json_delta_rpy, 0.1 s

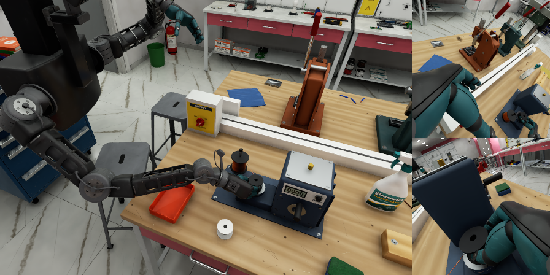R 808 -136 83, 54 62 -57, 76 -65 0, 12, tips 15 25 125, 15 62 126, 6 43 74, -10 40 67. L 473 227 486, 38 -71 -59, -68 -65 34, 96, tips 15 12 123, 21 -106 124, 4 -106 125, -13 -107 122. Base. Camera 747 -769 859, -15 73 -66, 98 20 0

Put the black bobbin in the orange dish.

{"right": {"position": {"x": 0.1, "y": -0.1, "z": 8.2}, "grip": 0.00, "thumb": {"thumb_x": 0.0, "thumb_y": 5.7, "thumb_z": -1.8}, "index": {"index_x": 0.1, "index_y": -4.6, "index_z": -2.0}, "middle": {"middle_x": 0.1, "middle_y": 0.0, "middle_z": -2.4}, "ring": {"ring_x": 0.0, "ring_y": 0.0, "ring_z": -1.0}}}
